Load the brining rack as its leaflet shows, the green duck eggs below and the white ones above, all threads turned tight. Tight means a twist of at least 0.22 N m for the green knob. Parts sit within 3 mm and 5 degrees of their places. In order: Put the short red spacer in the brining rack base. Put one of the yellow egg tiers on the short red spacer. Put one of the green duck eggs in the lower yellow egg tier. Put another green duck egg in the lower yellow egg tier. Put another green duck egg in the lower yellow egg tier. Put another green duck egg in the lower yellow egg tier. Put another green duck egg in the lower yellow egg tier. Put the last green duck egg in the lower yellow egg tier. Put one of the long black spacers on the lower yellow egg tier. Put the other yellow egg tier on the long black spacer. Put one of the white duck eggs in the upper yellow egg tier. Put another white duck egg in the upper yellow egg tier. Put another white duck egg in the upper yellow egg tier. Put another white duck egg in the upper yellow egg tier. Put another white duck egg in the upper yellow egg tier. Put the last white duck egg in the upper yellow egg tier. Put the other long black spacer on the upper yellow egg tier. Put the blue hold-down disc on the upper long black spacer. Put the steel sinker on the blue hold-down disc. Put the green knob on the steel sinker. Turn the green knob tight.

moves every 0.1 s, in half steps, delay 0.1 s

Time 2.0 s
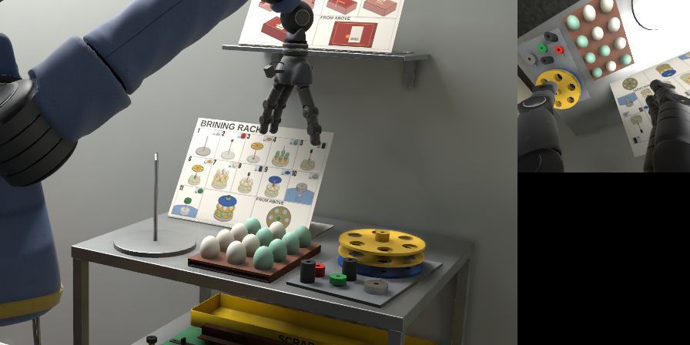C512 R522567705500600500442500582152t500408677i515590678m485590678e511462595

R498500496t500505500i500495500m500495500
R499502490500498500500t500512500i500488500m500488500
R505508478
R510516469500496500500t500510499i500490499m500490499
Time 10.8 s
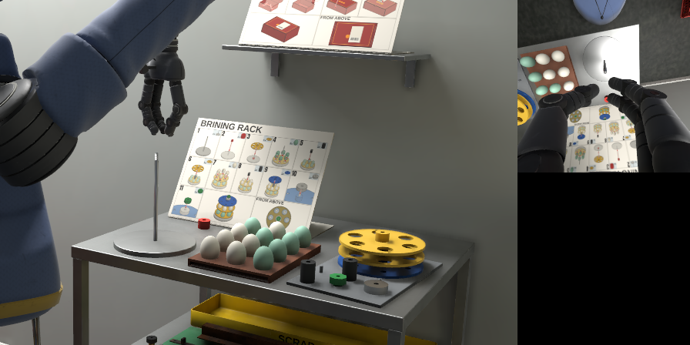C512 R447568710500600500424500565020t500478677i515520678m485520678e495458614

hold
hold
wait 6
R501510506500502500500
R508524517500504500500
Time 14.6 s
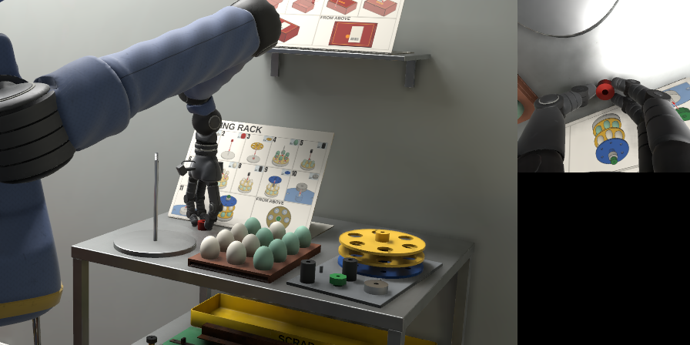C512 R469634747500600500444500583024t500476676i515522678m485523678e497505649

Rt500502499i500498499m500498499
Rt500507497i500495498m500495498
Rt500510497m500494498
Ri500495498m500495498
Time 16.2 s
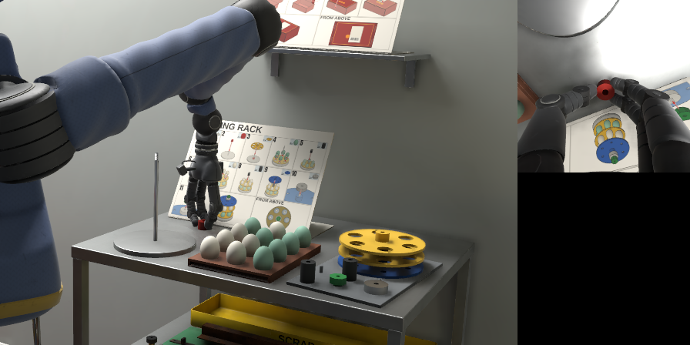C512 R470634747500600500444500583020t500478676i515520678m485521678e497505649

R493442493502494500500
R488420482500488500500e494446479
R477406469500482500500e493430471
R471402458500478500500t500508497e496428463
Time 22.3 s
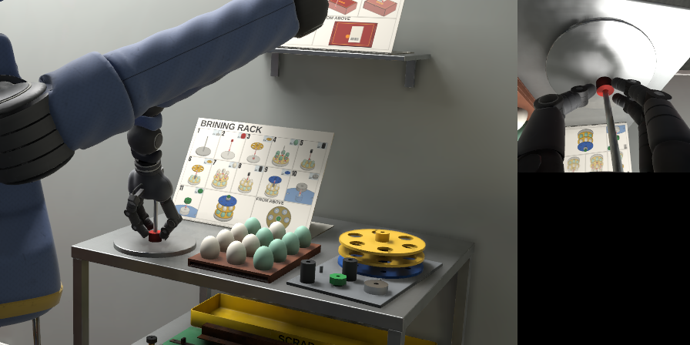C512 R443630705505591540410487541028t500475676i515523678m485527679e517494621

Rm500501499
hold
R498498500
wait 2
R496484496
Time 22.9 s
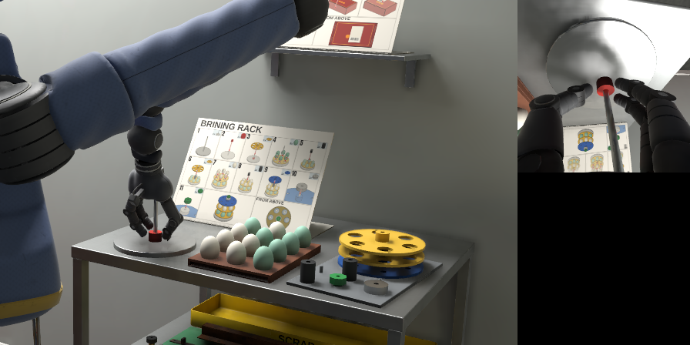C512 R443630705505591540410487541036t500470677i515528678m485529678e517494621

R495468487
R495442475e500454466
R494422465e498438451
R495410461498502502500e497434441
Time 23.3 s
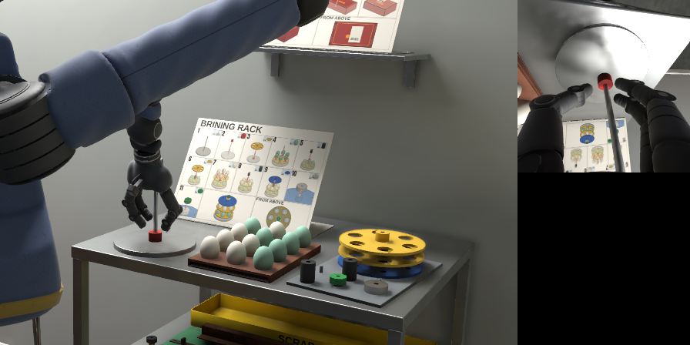C512 R443621701505591541410486541036t500470677i515528678m485529678e517489617

R501412460498506504500e504442432
R525428455495516507500e520458420
R556450452493524511500e535480407
R580472451490528513500e548500399
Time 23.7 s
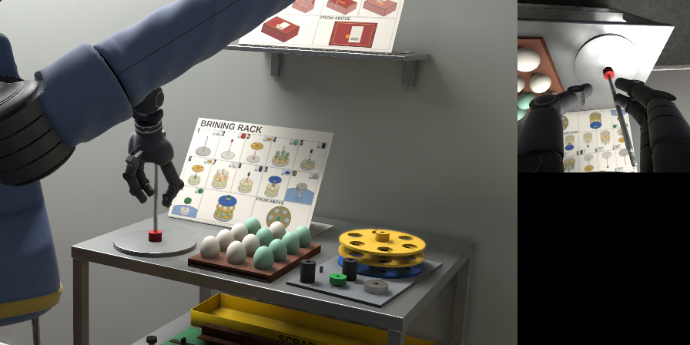C512 R446605692505592539414484548036t500470676i515528678m485529678e518476603

R594488453490530513500e552516399
R601498464491530511500e549524409
R604500476491530511500e542526420
R605502484491532511500e534524432
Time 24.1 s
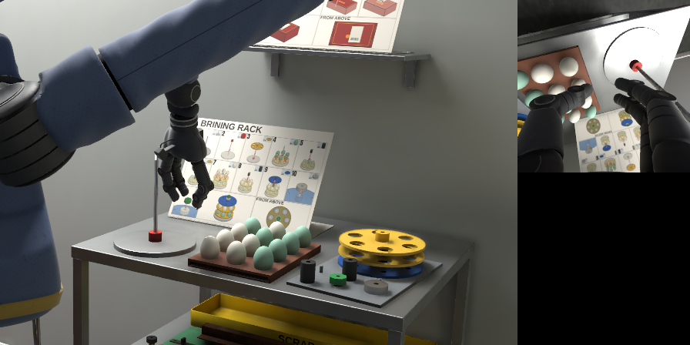C512 R467603683503595532428480566036t500470676i515528678m485529678e528477583

R608502489491532509500
R608500493491532509500
R607500495491532507500e519520458
R607500497491532507500e514516469
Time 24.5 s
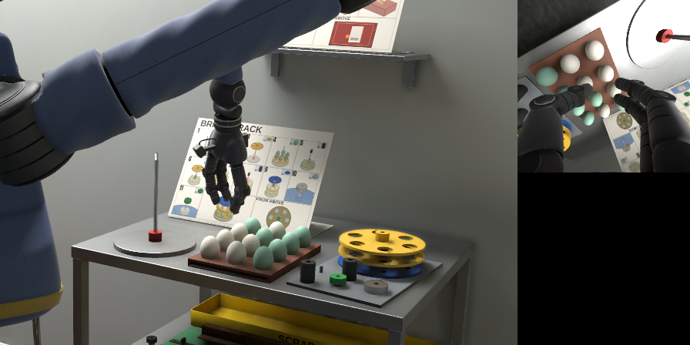C512 R490604680502597525447480582036t500470676i515528678m485529678e534482569

R607500497489532507500e513516477
R609500499491532505500e512518483
R609502499491532505500e509518491
R609502501491532505500e508516499
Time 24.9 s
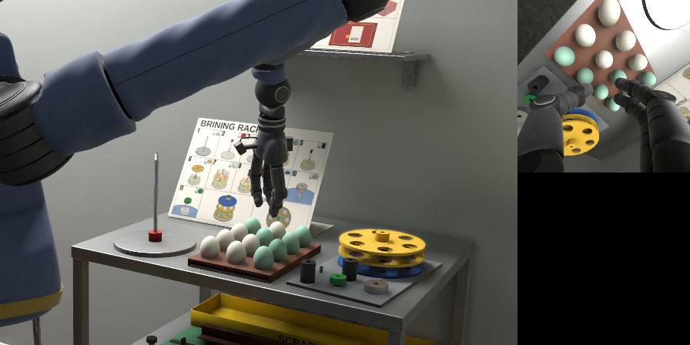C512 R514604679501598518468483593036t500470676i515528678m485529678e537485564

R607500501491532505500e505514509
R607500501490532503500
R606500502490532501500
R606500502490532501500
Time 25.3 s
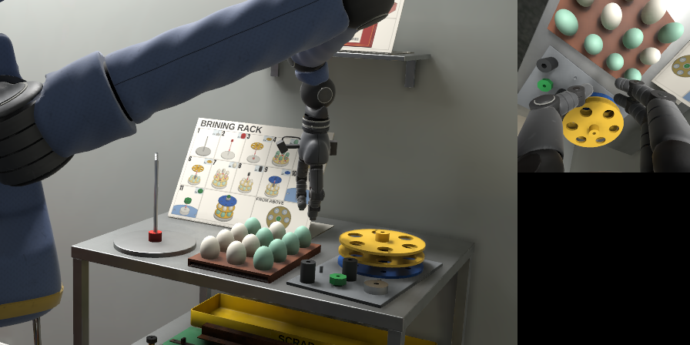C512 R537605679500599511492489599036t500470676i515528678m485529678e538488564

R608500503490532501500e500514536
R606500502492532501500e497512544
R604498504492532499500
R592498505492526499500
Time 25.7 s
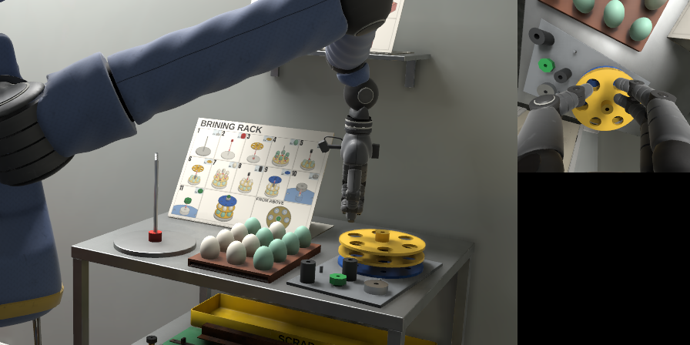C512 R560606680499600504515496599036t500470676i515528678m485529678e538491571

R578498503494518497500
R552500502496510498500
R532498500
R512496501
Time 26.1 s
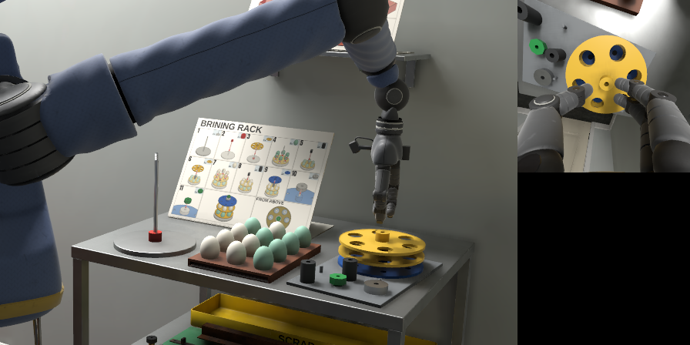C512 R575606680499600500527500596036t500470676i515528678m485529678e538494578

hold
hold
hold
hold
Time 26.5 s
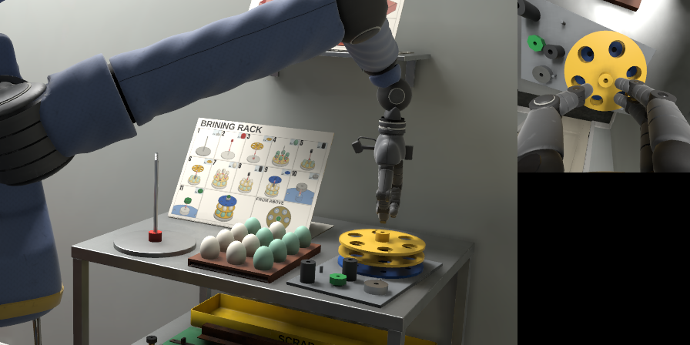C512 R577606680500600500527500596036t500470676i515528678m485529678e537494579

R496496502
hold
R496496502
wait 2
R496512502
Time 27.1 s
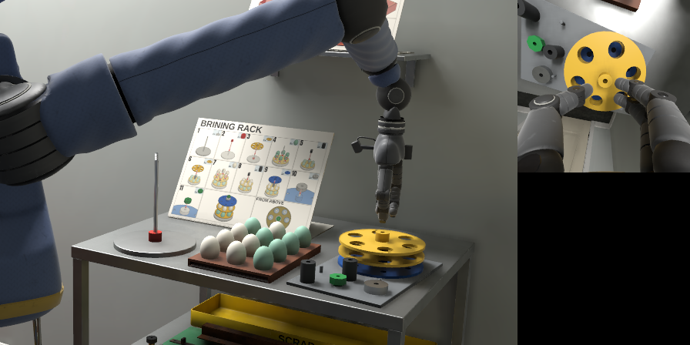C512 R576606680500600500527500596036t500470676i515528678m485529678e537494579

R494526501t500502500i500499500m500497500
R494544501t500503499m500498500e509528509
R494550501t500503500i500498500m500497500e509528509
R494540499t500504500i500496500m500496500
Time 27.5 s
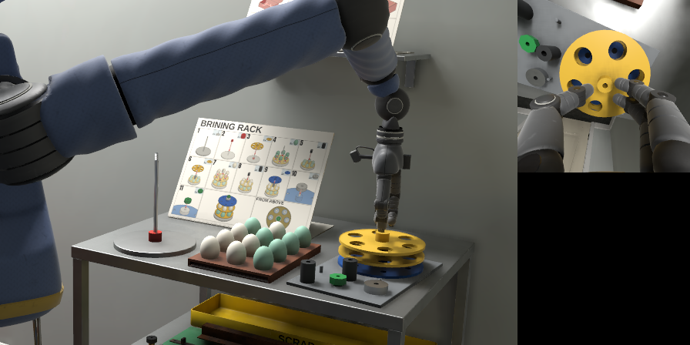C512 R576613680500600500527500596033t500472676i515527678m485527678e538497580

R496524500m500496500
Rt500504500i500496500m500496500
Rt500504500i500496500m500496500
R498496500t500504500i500496500m500495500
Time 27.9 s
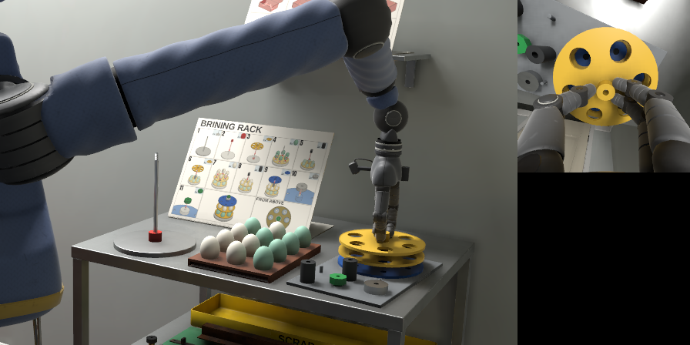C512 R576618680500600500527500596025t500476676i515523678m485524678e540500580

Rt500504500i500496500m500501500
Rt500502500i500499500m500498500
Rt500506498i500497499m500495498
Rt500509496i500494497m500491497
R498498500t500507497i500495498m500493498
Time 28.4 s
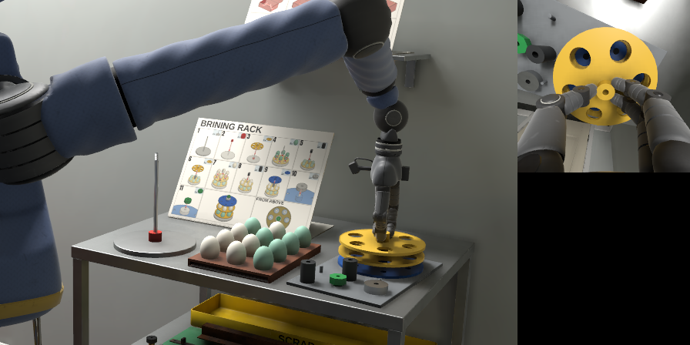C512 R576618680500600500527500596021t500478677i515522678m485522678e540500580

Rt500508497i500494498m500492498
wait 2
R496482500i500494499
R494466501t500509497
R479448504500494498500i500493498m500491497
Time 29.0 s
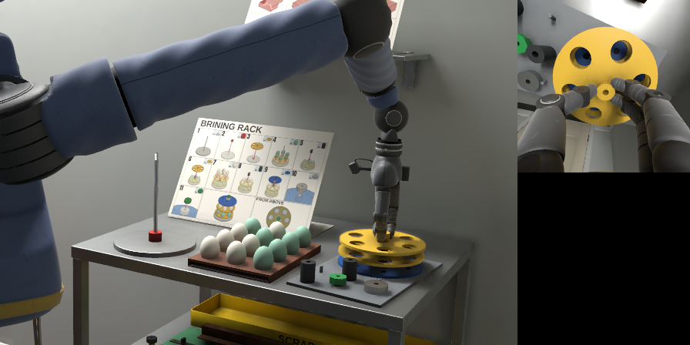C512 R576617680500600500527500596020t500479676i515521677m485522678e540500580

R461440507500486500500
R436434515500480500500t500510497i500492498e479456506
R415436518498476500500t500511496i500492497m500490497
R403438519498474500500
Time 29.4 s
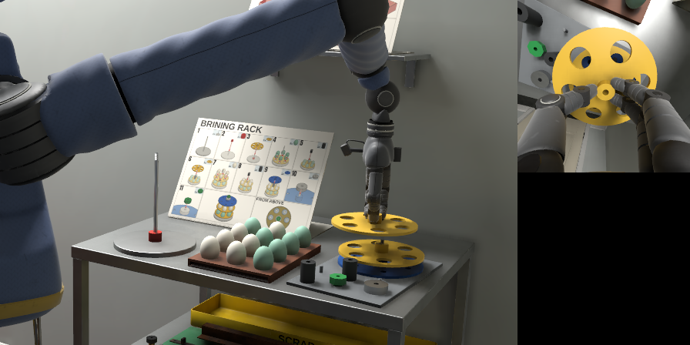C512 R569606682500600501519499598020t500479676i515520678m485521678e537492579

R403442519500474500500
R403444519500474502500
R401444519500472502500e476462513
R399446520500472502500e472460515
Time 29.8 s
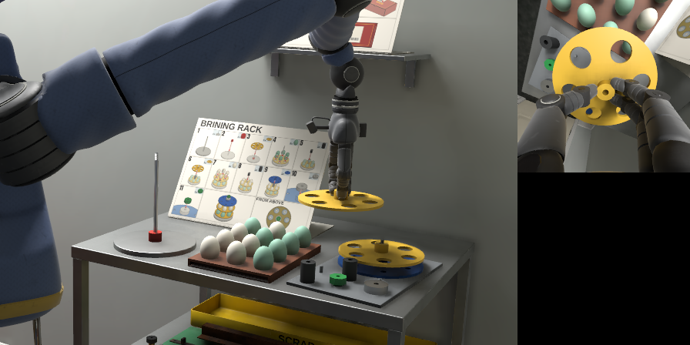C512 R549594685501600500500500600019t500479676i515520678m485521678e532483579

R399446520500474502500e472462517
R399446520500474502500
R399446520500472500500e459450521
R399450520500472500500e447438524
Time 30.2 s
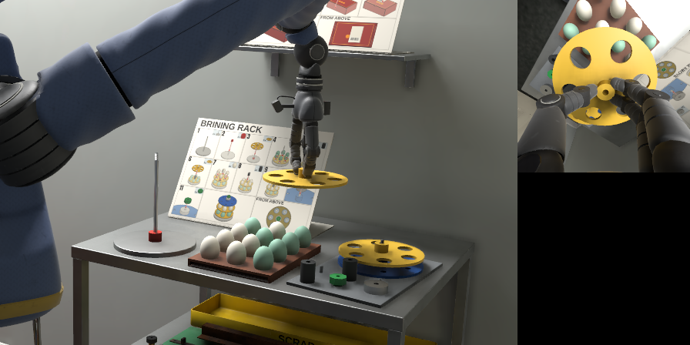C512 R528583689501600500480500598019t500479676i515520677m485521678e526473581

R397450522500474502500e451446524
R397456522500474502500e463464524
R397460520500474502500e467472526
R395464520500474502500e466476528
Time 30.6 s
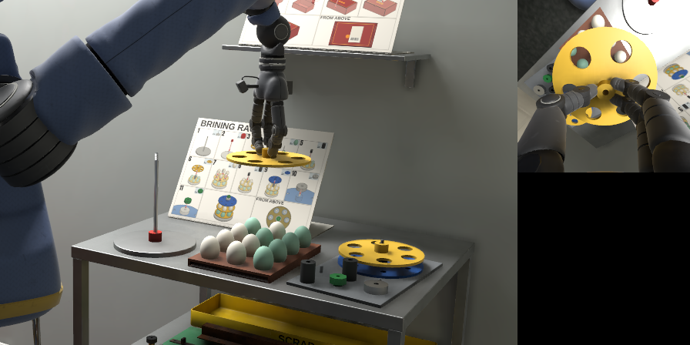C512 R507574694501600500461500592019t500479676i515520677m485521678e515461586

R391466521500474502500e466476530
R391474521500472500500e466480534
R391478523500472500500e466482536
R389486523500474502500e465488540
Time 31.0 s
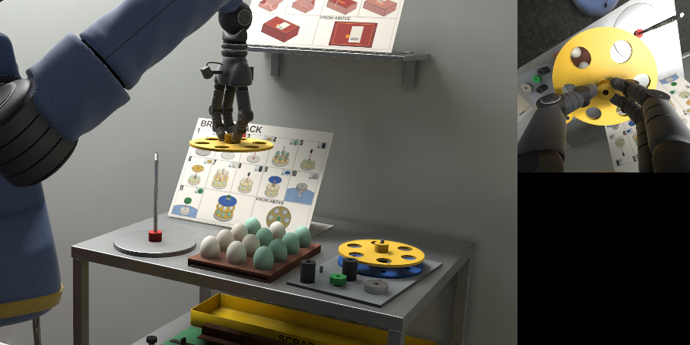C512 R485567698501600500444500583019t500479676i515520677m485521678e507455592

R389492521500474502500
R389500521500474502500
R393506522500474502500
R403514519500478500500e470502547
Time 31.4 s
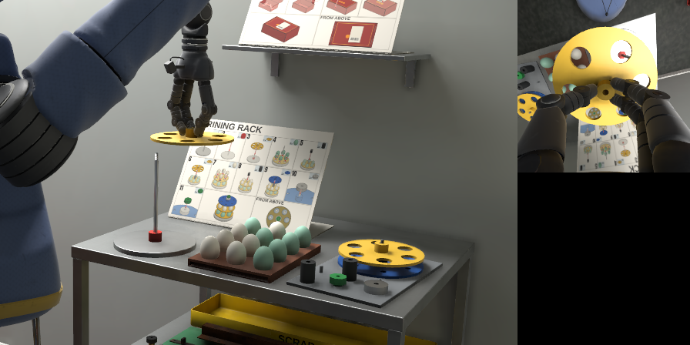C512 R465566702501600500430500572019t500479676i515520677m485521678e499452601

R420516515500484500500e473502539
R444514510500492502500e485506528
R465508506
R484502502
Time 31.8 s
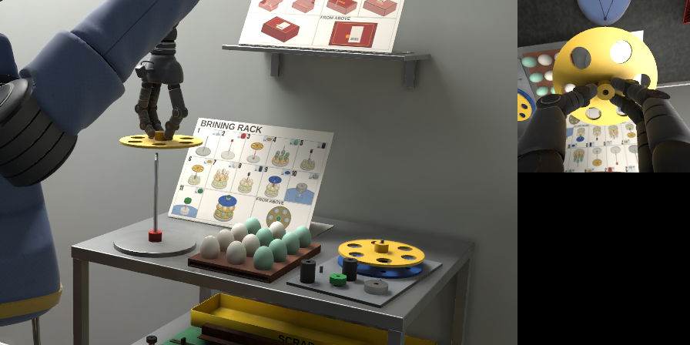C512 R445570706501600500421501561019t500479676i515520677m485521678e492452609

hold
hold
R498500502502498500500
R498506502
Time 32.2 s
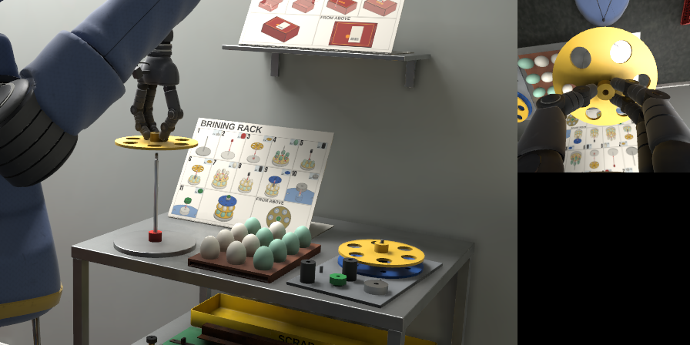C512 R444570706500600500421500561019t500479676i515520677m485521678e492453610

R498508500502498500500
R496510500502496500500
R496510500502496500500
R496510500
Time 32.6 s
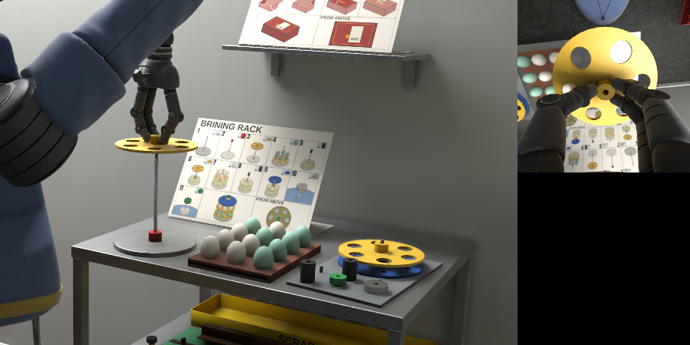C512 R444572706500600501420499560019t500479676i515520677m485521678e494454610

R498508500
R498508502
R498510502
R498510500
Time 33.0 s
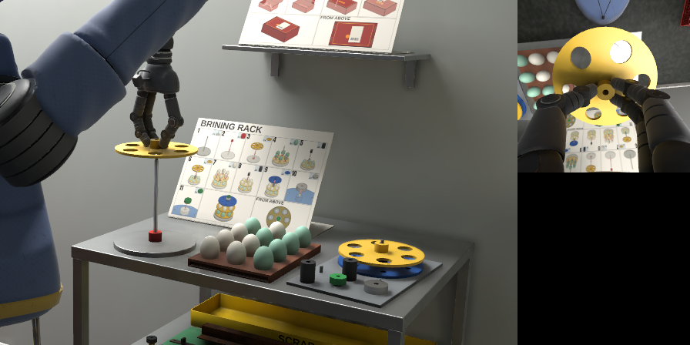C512 R443575706499600502419498558019t500479676i515520677m485521678e495455611

R496508500
R496508500
hold
hold
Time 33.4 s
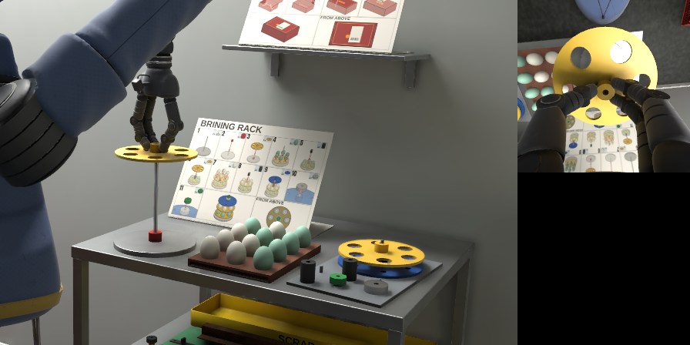C512 R443577706499600502419498558019t500479676i515520677m485521678e496457612

hold
R498504502t500510497i500494498m500491497
R498516502t500508497i500495498m500492497
R496530502i500495499m500493498
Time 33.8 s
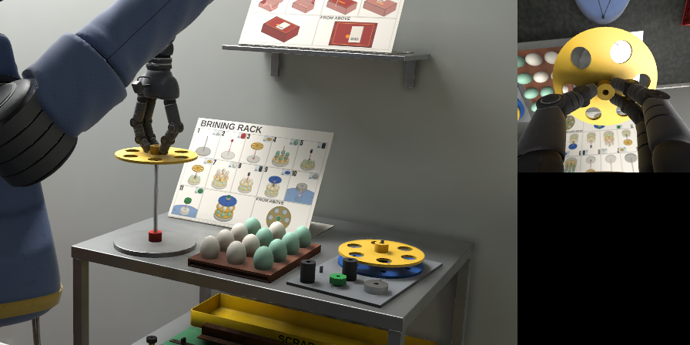C512 R444578706499600502419498558019t500479676i515520678m485521678e496457612

R496540500504498498500t500507498i500496499e511518511
R496546498517498494500t500506498m500494498
R496548496527500491500
R495544491535502490500i500496499
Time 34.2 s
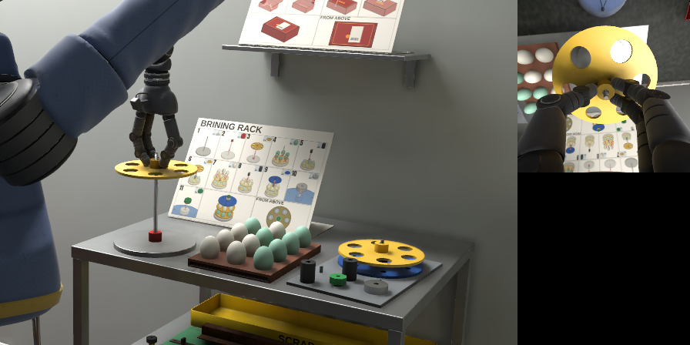C512 R443588706502600509418496558020t500479676i515521678m485521678e498461613

R495542493537500490500
R495548493535500490500t500505498m500494498e523520493
R495556493531500490500i500497499
R495568495521500494500
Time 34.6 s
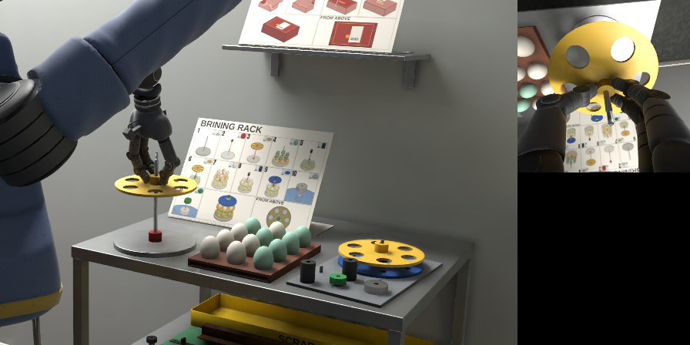C512 R443598705509594534418488556020t500479676i515521678m485522679e504465611

R496578498
R498580500e513556540
R496574500e505548539
R496560500500500498500t500505499i500496499m500498500
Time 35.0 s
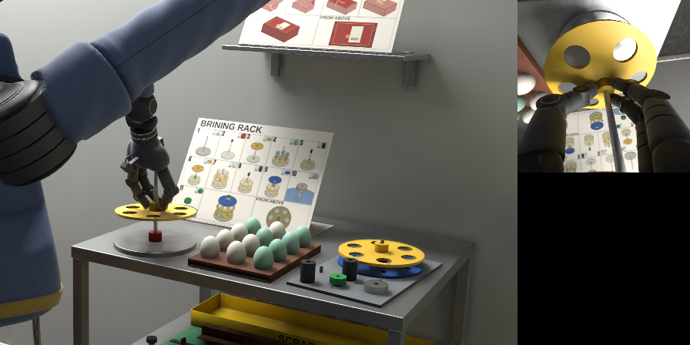C512 R443614705510591539418486555018t500479676i515521678m485519677e507474617

R498546500
R498528500
R498518500t500504499
Rt500501500i500499500
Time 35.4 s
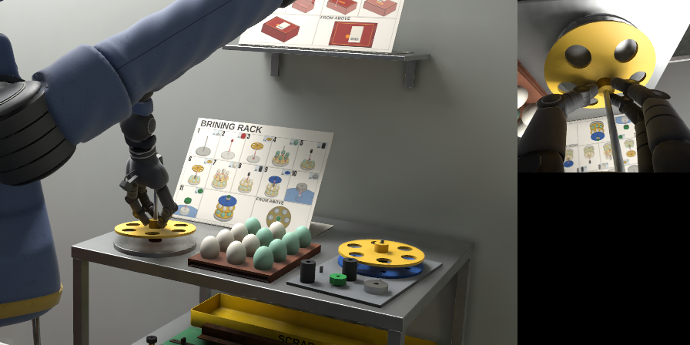C512 R443623705511591540418486555017t500479676i515521678m485517677e508481623

R498498502t500499500i500501500m500501500
Rt500498500i500502500m500502500
Rt500496500i500504500m500504500
Rt500496500i500505500m500505500
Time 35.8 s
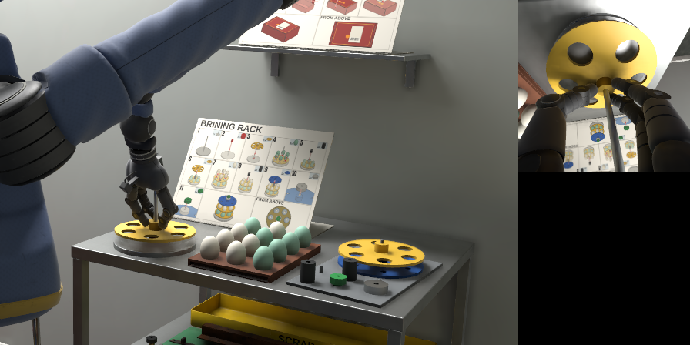C512 R443623705511591540418486555020t500478677i515522678m485518677e508482623

Rt500494500i500506500m500508501
Rt500495500i500504500m500507501
hold
R496494500t500498500m500503500
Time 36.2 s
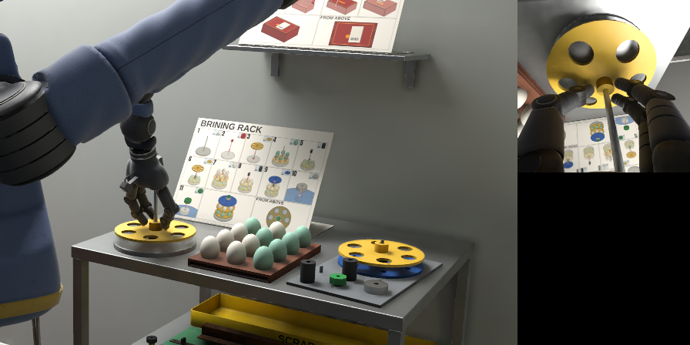C512 R443623705511591540418486555033t500471677i515528678m485526678e508482623

R496482500
R498460500t500495500i500504500m500505500e498474480
R500430502498502502500t500493500i500507500m500507500e494454463
R503406508495506505500e496446451
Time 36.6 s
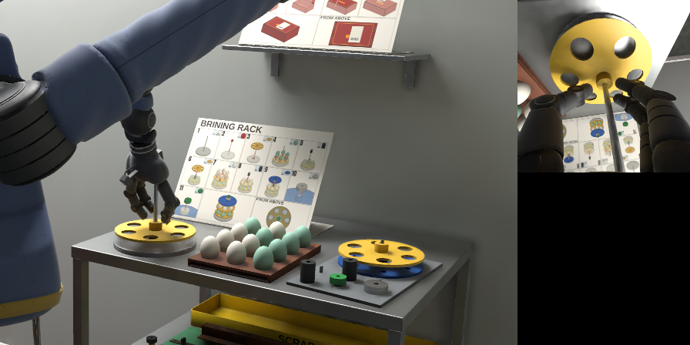C512 R443617705511591539418486555039t500468677i515530678m485530678e507479622

R519406528491514509500m500504500
R537422549487518511500
R556454557485520510500
R572482553485520510500e512514499
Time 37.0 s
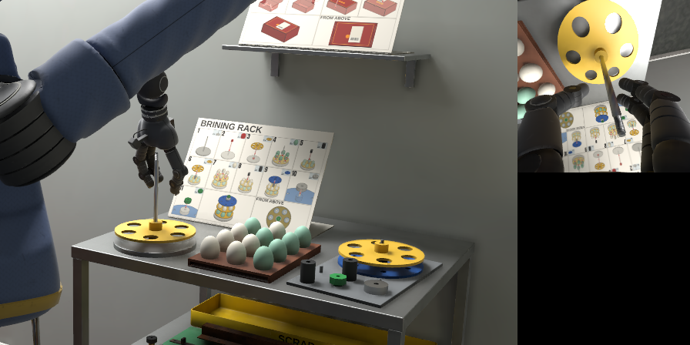C512 R449600712509594532425485564049t500464677i515535678m485535678e507470613

R590508537485522510500e522528499
R602522522485522510500e530536498
R609532513483524510500e530542502
R610536509483524508500e525542507
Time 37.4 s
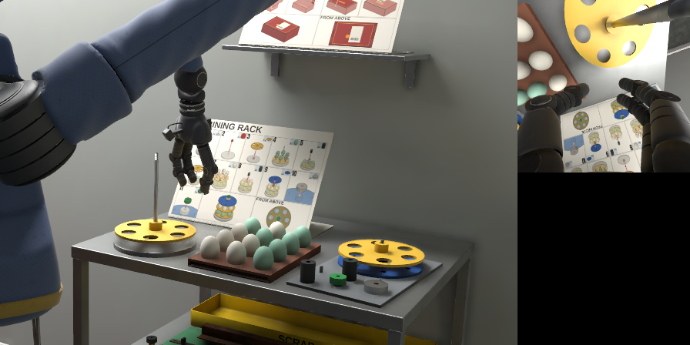C512 R469603718505598519437488577049t500463677i515535678m485535678e511474613

R608540505483526506500e521544513
R604538502483524506500e516542516
R593536499483522504500
R579530499486518502500
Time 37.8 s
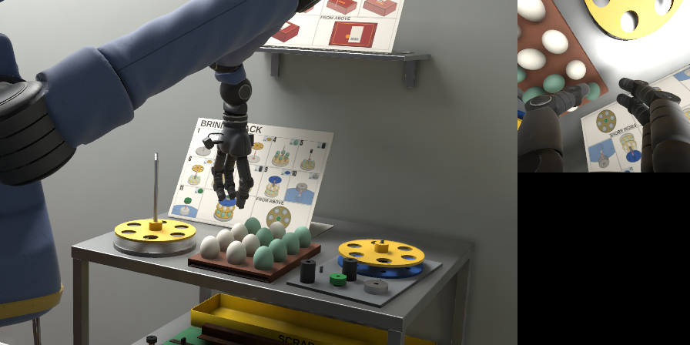C512 R492611719500600505453495588049t500463677i515535678m485535678e515483614

R553522498492510501500
R530512500
R512504499
hold
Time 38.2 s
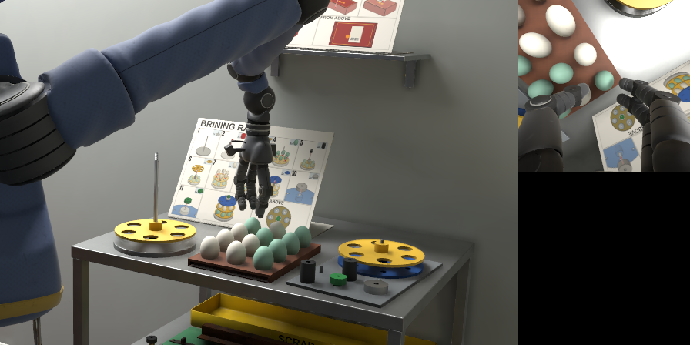C512 R502616718499600500458499591049t500463677i515535678m485535678e517488616

hold
hold
hold
R494512497500502498500
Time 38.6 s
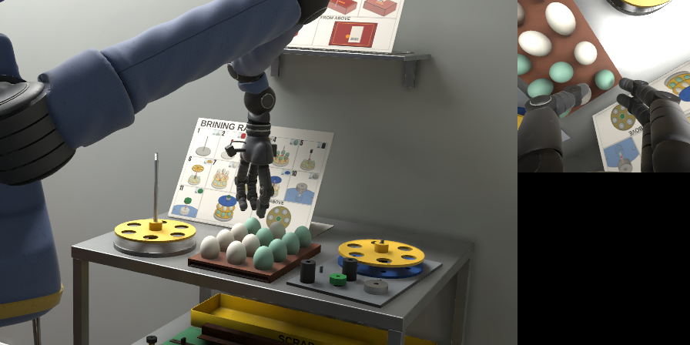C512 R502616719499600500458500591049t500463677i515535678m485535678e517488616

R492530497
R492548497e504528517
R494556499t500505500i500495500m500496500
R496546500m500495500
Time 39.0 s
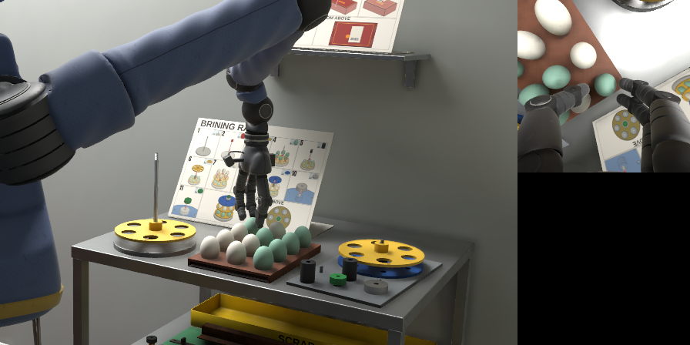C512 R502623718500600500459500591049t500464677i515535678m485535678e518491618

R496530500t500505500i500495500
Rt500505500i500495500m500495500
R496502500t500505500i500499500m500501500
Rt500501500i500499500m500499500
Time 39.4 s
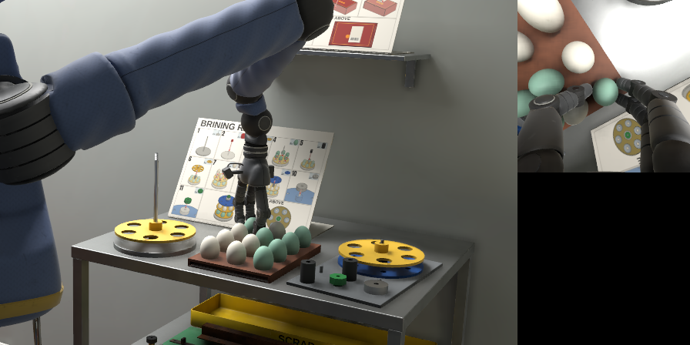C512 R501629718500600500459500591039t500469677i515530678m485531678e519495619

Rt500503499i500497499m500497499
R498496500t500506498i500494498m500493498
R498484500498500500500
R496466500498498500500m500494499
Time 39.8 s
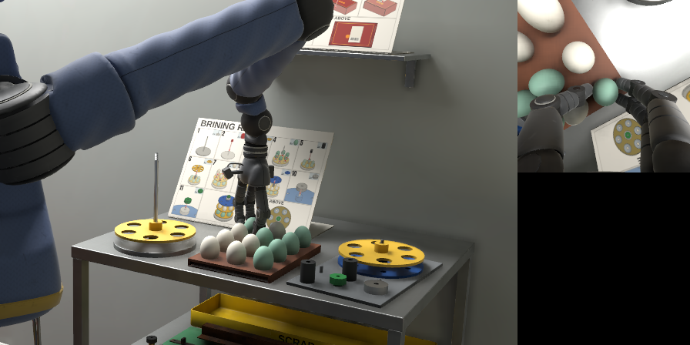C512 R502629718500600500459500591037t500470677i515530678m485531678e519495619

R482448500500488500500i500495499
R464440498500476500500e480458496
R442448495500468500500e471456505
R422462495500464500500e471462511
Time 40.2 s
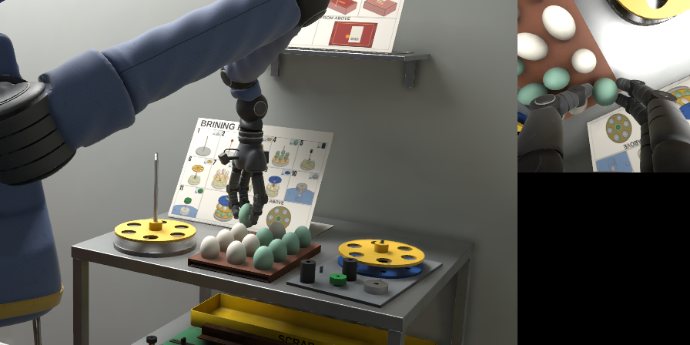C512 R497619717500600500449500586037t500470677i515529678m485530678e517489618

R412476494498460500500
R410482493498460500500
R408488493500460500500
R408490493500460500500e469480521
